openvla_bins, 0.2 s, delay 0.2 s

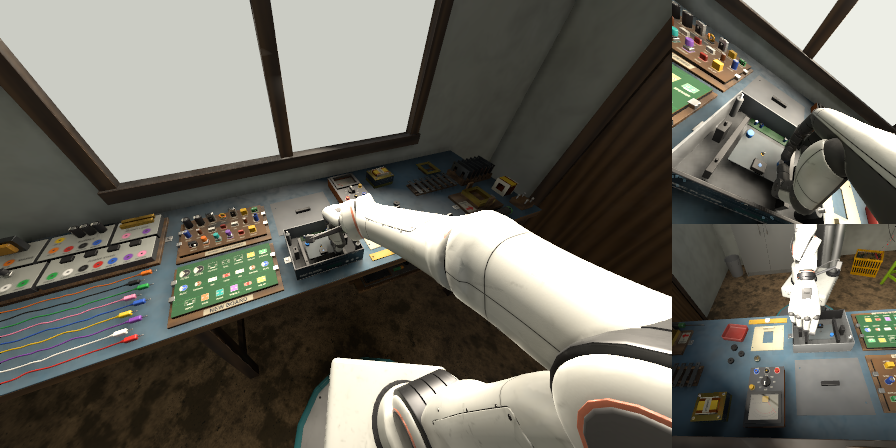R -8 61 746, -2 65 76, -28 -73 62, 0, tips 24 52 155, 26 79 156, 9 65 87, -14 62 78, -32 60 71. Base. Head 4 45. Camera 606, 0 -70 -71

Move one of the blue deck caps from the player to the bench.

128 126 126 128 128 128 0 128 128 128 128 128 128 128 128 128 128 128 128 128 128 128 128 128 128 128 128
